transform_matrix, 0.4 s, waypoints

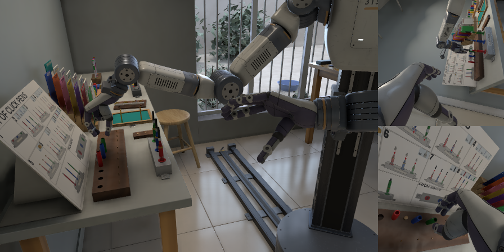R 439 -773 101, 0 0 -100, 19 -98 0, 23, tips 15 28 125, 24 66 125, 6 66 126, -10 40 66, -21 39 60. L 563 -298 208, 48 -71 -52, 51 71 -49, 96, tips 15 12 123, 21 -106 124, 4 -106 125, -13 -107 122, -28 -104 102. Base. Camera 1085 -207 453, -85 -35 -39, -36 93 -4
right matrix: 0.982 0.187 0.003 0.439 0.187 -0.982 0.000 -0.773 0.003 0.000 -1.000 0.101; gripper: 0.023; thumb: 0.015 0.028 0.125; index: 0.024 0.066 0.125; middle: 0.006 0.066 0.126; ring: -0.010 0.040 0.066; little: -0.021 0.039 0.060
left matrix: -0.710 0.514 0.481 0.563 0.031 0.706 -0.707 -0.298 -0.703 -0.487 -0.517 0.208; gripper: 0.096; thumb: 0.015 0.012 0.123; index: 0.021 -0.106 0.124; middle: 0.004 -0.106 0.125; ring: -0.013 -0.107 0.122; little: -0.028 -0.104 0.102
base: 0.000 0.000 0.000

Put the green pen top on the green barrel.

right matrix: 0.982 0.187 0.003 0.439 0.187 -0.982 0.000 -0.773 0.003 0.000 -1.000 0.074; thumb: 0.015 0.027 0.125; index: 0.024 0.066 0.126; ring: -0.010 0.040 0.065; little: -0.021 0.039 0.059
left matrix: -0.710 0.514 0.481 0.563 0.031 0.706 -0.707 -0.299 -0.703 -0.487 -0.517 0.208
